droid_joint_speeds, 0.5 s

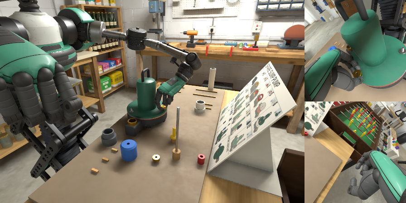R joints 86 73 -62 100 78 -75 22, 536 -359 1124, 0 1 -100, 100 7 0, 14, tips 18 26 107, 17 68 108, 7 43 74, -10 41 66, -22 39 60. L joints 85 24 -94 46 129 -94 -100, 514 138 911, -17 1 -99, 54 84 -8, 15, tips 18 -30 125, 24 -59 125, 6 -60 125, -10 -40 61, -21 -39 54. Torso joints 291. Base. Camera 753 -484 1254, -38 82 -43, 91 41 -3

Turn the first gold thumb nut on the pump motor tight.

[0.00, 0.00, 0.00, 0.00, 0.00, 0.00, 0.00, 0.85, 0.000, 0.000, 0.000, 0.000, 0.000, 0.000, 0.000, 0.000, 0.000, 0.000, 0.000, 0.000, 0.000, 0.000, 0.000, 0.00, -0.13, 0.00, -0.17, -0.05, -0.16, -0.20, 1.00, -0.003, 0.001, 0.002, 0.000, 0.000, 0.000, -0.001, 0.000, 0.002, 0.000, -0.002, -0.006, -0.001, -0.002, -0.004, 0.000, 0.000, 0.000, 0.000]
